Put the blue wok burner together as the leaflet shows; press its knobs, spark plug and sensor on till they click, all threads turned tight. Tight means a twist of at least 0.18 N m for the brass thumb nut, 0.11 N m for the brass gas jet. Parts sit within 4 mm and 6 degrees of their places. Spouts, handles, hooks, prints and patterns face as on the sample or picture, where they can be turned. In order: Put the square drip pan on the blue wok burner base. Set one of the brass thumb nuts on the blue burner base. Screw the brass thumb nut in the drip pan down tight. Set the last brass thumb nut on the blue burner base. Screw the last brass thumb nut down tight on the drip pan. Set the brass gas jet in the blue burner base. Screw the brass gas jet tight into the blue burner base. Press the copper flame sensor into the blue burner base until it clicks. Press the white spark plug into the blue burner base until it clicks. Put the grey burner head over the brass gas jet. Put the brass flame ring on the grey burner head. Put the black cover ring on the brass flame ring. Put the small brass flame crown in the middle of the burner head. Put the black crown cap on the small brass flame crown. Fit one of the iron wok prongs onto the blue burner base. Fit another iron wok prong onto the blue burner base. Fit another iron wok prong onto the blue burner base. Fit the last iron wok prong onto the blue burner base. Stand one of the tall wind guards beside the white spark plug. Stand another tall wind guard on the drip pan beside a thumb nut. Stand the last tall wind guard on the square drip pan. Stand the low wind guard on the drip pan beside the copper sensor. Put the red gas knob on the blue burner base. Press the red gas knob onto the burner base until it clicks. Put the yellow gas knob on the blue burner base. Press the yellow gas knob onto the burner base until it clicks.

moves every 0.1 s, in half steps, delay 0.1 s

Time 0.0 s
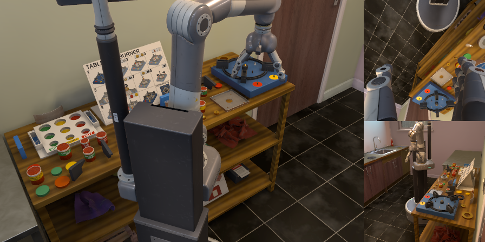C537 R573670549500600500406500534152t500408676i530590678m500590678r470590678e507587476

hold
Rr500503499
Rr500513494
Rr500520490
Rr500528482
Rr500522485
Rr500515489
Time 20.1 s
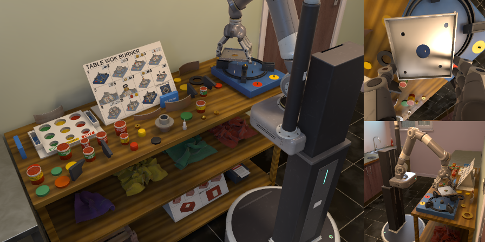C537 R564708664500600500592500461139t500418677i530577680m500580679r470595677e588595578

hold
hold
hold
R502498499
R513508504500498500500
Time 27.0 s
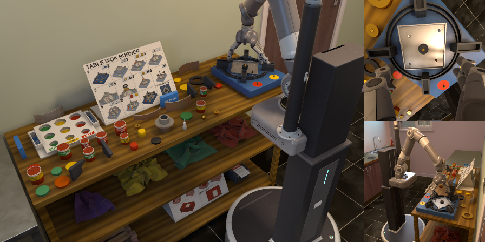C537 R580717669502600507595500470149t500412676i530586678m500585678r470624657e590596582

hold
hold
Rt500499500i500506498m500501500
Rt500497500i500515494m500503500
Rt500496500i500530486m500504500
Rt500496500i500529484m500504500
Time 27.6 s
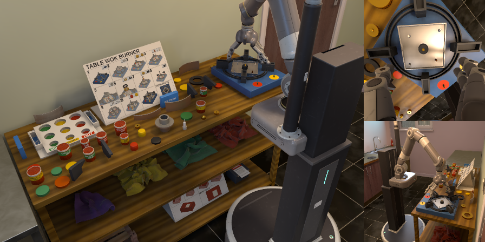C537 R580717669502600506595500470152t500410676i530595675m500587678r470624657e589596582

Ri500522486
Ri500513490
hold
hold
R493484488500496500500t500505500m500496500
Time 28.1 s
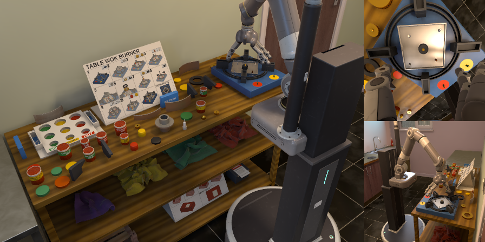C537 R580717669502600506595500470152t500407675i530625657m500590678r470624657e589596582

R483472472498492499500t500513500m500488500
R469478444498486499500m500488500
R457492422498482499500t500511500m500489500
R451504408496478499500t500508500m500489500
R450512405496478499500t500507500m500489500
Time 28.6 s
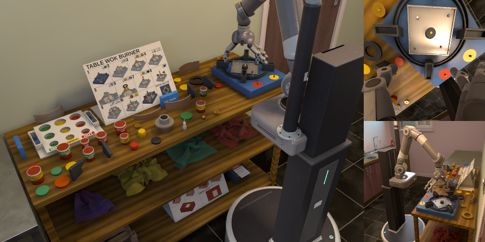C537 R572713656502600505598499482132t500421676i530625657m500576678r470624657e594592573

R449514407496478499500t500506500m500489500
R449514407496476501500t500506500m500489500
R448514405496476501500t500507500m500489500
R450516405496478501500t500508500m500489500
R448516405498478501500t500508500m500489500
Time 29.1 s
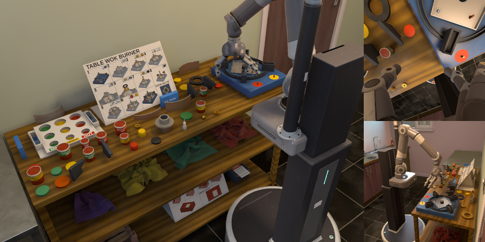C537 R557717630501600503600499504106t500430676i530625657m500559678r470624657e601589563

R448514405498476501500t500509500m500488500
R449514407496476501500t500509500m500488500
R450516410496478501500t500509500m500488500
R453526414496480501500t500509500m500488500
R458536424498482501500t500509500m500488500
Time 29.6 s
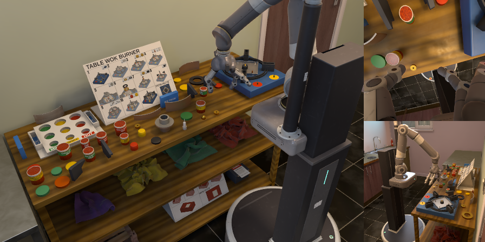C537 R543722604501600501597499526078t500441676i530625657m500542678r470624657e603588558

R469550443498486501500t500509500m500489500
R480560463498490501500t500511500m500494500
R489558482t500511500m500496500
R495546494t500512500
R502526501t500512500
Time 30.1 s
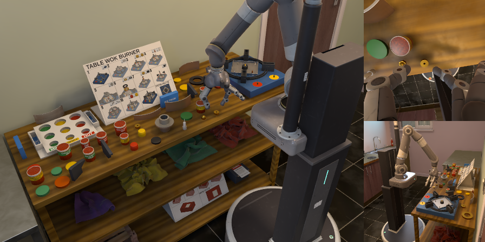C537 R536736593501600500594499535052t500455676i530625657m500531678r470624657e591590559

Rt500504499m500498499
Rt500503499i500499501m500494499r500499501
Rt500504500i500499500m500499500r500501500
R500502500t500503499m500497499r500500501
R499516498t500507499i500498502m500493498r500495504
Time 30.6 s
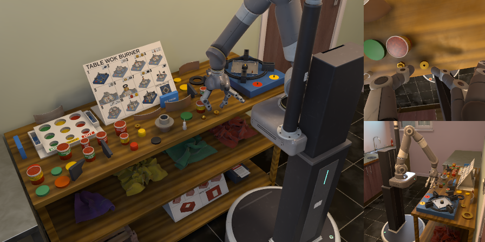C537 R536738593500600500594500535040t500464676i530623659m500527678r470625657e588591560

R499530498t500501500i500503497m500502500r500499500
R499532498t500503500i500504497m500498500r500499500
R500526500i500505496m500506502r500504497
R500514500m500504501
Ri500502498
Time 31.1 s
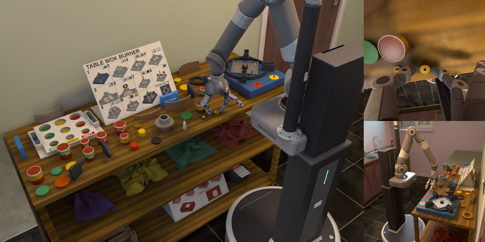C537 R536745592500600500594500535036t500468675i530623658m500527678r470624657e582593562

hold
Ri500502498
Rt500503500i500502498m500496500
Rt500511500m500488500
Rm500488500
Rt500511501m500495500
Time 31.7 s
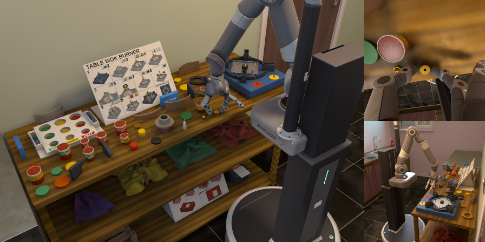C537 R536745592500600500594500535035t500469675i530622659m500528678r470625657e582594562

Rt500501500m500497499
Rt500502499i500501499m500492497r500498502
Rt500503497i500496503m500486494r500493506
Rt500505497i500492506m500487495r500491508
Rt500508497i500492506m500488496r500491507
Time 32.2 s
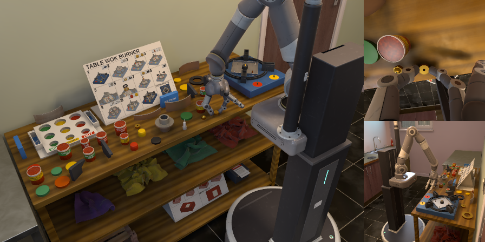C537 R536745592500600500594500535021t500475676i530620661m500520678r470623659e582594562

Ri500495504r500492506
Ri500498501r500492506
Rr500492505
Rr500492505
R500496500i500502498r500496503
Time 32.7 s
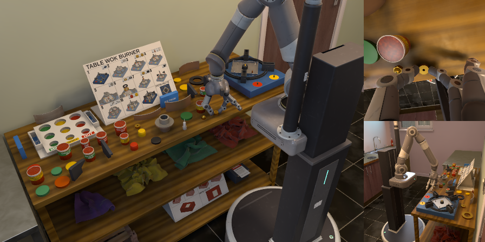C537 R536745592500600500594500535020t500476675i530606672m500519678r470610669e582594562

R500478500r500494503
R500458500r500496502
R502436501r500501499
R501422502
R505420516500494500500
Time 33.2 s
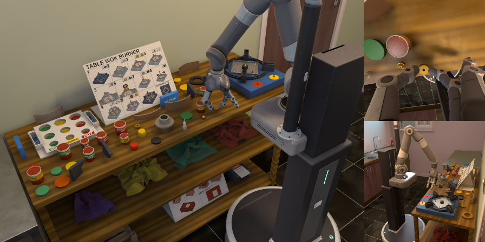C537 R536736592500600500594500535020t500476675i530602674m500519678r470598676e590591559

R514428536501486498500
R522444559501478498500
R529460578500472500500
R531474589500466500500
R535484592501464498500
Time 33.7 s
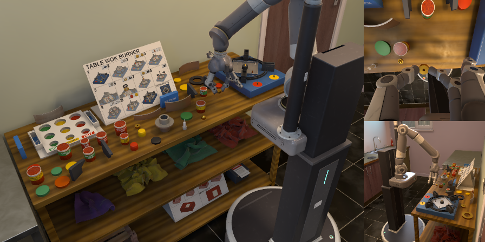C537 R541719604499600500587500549020t500476675i530602674m500519678r470603674e603588558

R535490592501466498500
R534490594500466500500
R534490594500464500500
R534488594500464500500
R535488592500464500500
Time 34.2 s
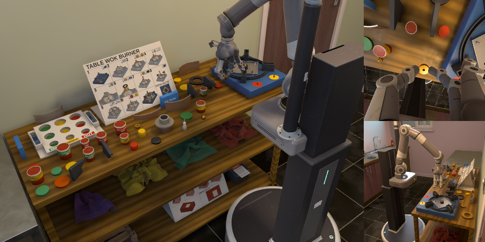C537 R551715630500600500566500575020t500476675i530602674m500519678r470603674e599589564

R535488592502464499500
R535490592502464499500
R533492592502466501500
R532502587502468501500
R530516580500470500500
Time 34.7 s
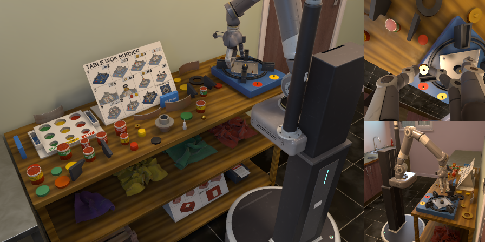C537 R561712655500600500537500593020t500476675i530602674m500519678r470603674e593593576

R523536561500476500500e473526548
R515552540502484501500
R507550519502492501500
R503540505
R500524500
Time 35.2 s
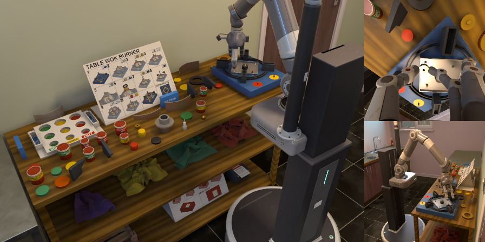C537 R566722670500600499519501598020t500476675i530602674m500519678r470603674e587600589

hold
hold
hold
R501500498
R502502501
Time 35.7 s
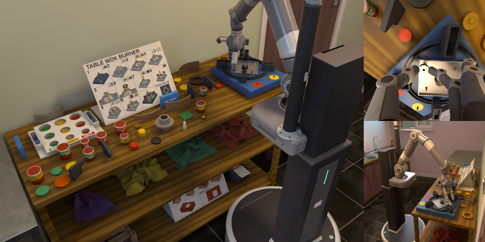C537 R566725670500600500519500598020t500476675i530602674m500519678r470603674e586601590

R503506503500498500500
R503508503t500509497i500506496m500490497
R502508501
R500508500
R500510500
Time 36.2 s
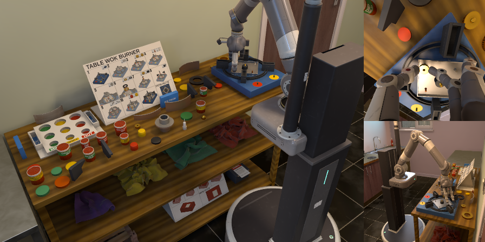C537 R567727670500600500518500598020t500476675i530602674m500520678r470603674e586601591

R500510500
R500508500
R500508500
R500508500
hold
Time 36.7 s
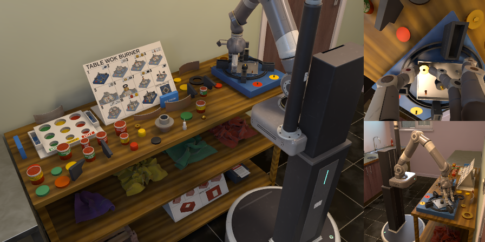C537 R567730670500600500518500598020t500477675i530603674m500520678r470603674e585602592

hold
Rt500505498i500504497m500491497r500504498
Rt500502499i500502499m500497499r500502499
Rt500499500i500501500m500501500r500500499
Rt500498500m500502500r500498501
Rt500497500m500503500
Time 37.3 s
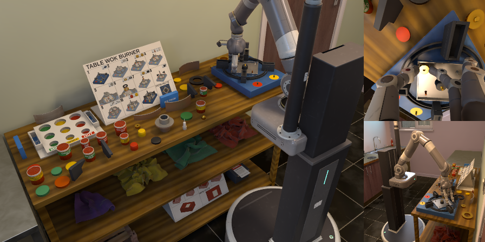C537 R567730670500600500518500598022t500476675i530602674m500521678r470604673e585602593

Rt500496500m500504500
Rt500494500i500511493m500506500r500510494
Rt500497501i500512492r500514490
Rr500512492
Ri500511491r500511492
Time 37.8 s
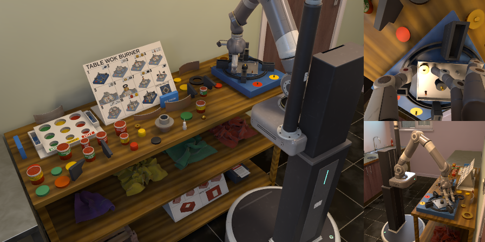C537 R567730670500600500518500598033t500471675i530610669m500527678r470610669e585602593

Ri500510492r500510492
Rt500499500i500509492
Ri500508493
Ri500505496r500503497
R500498500i500505496
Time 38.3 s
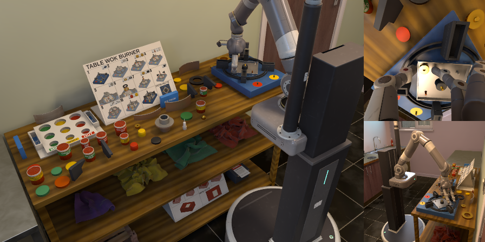C537 R567730670500600500518500598035t500470676i530621660m500528678r470624658e585602593

R502492501
R502486501i500501499r500503497
R500480500i500501499
R498480499
R500488500
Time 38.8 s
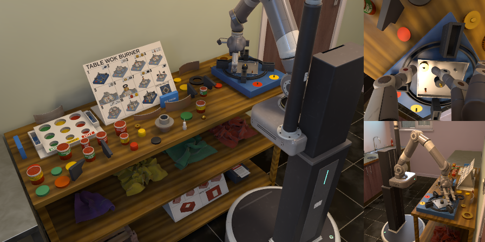C537 R567726670499600500518500598035t500469676i530623658m500528678r470622659e586601591

hold
R500500500
hold
R499500498500502500500t500497500m500504500
R496500499500512500500t500488500m500512500
R493500502500524500500t500480500m500520500
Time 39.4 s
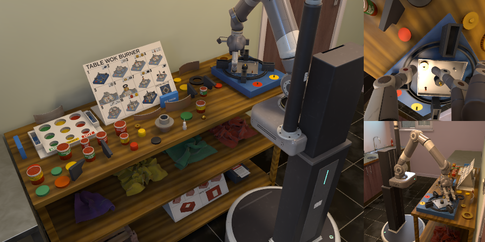C537 R567726670499600500518500598036t500469676i530623658m500529678r470622659e586601591

R489498503501532498500t500482500m500518500
R487498502501536498500
R487498500502538499500
R487498502503538497500
R487498502503538497500
